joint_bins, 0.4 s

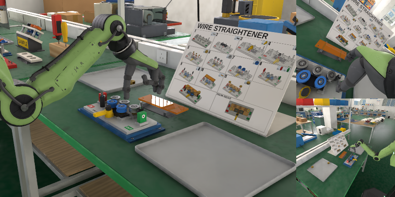R joints 24 6 101 -88 8, 589 -202 106, 0 0 -100, 99 -15 1, 87, tips 15 -3 124, 23 98 126, 6 99 126, -10 40 66. Torso joints 716. Base. Camera 22 -894 423, 61 71 -35, 76 -65 1

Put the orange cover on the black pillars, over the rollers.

162 113 57 165 109 201 128 129 128 128 125 128 128 128 128 128 128 128 128 128 128 128
